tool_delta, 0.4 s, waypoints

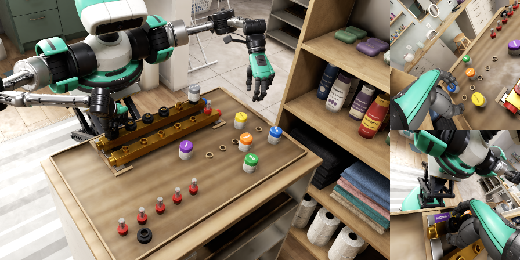R -227 764 848, 0 100 0, 7 0 100, 47, tips 15 16 124, 24 78 125, 7 78 125, -10 40 66, -21 39 59. L 246 684 990, -1 100 0, -30 0 95, 47, tips 15 -16 124, 24 -78 125, 6 -78 125, -10 -40 66, -21 -39 59. Base. Camera 1707, 4 66 75, 100 -6 0

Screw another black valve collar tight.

R498499500501499407494t500504500i500495500m499495500r500500500l500500499 L500500500500500500501t500500500i500500500m500499500r500500500l500500500 B500500500
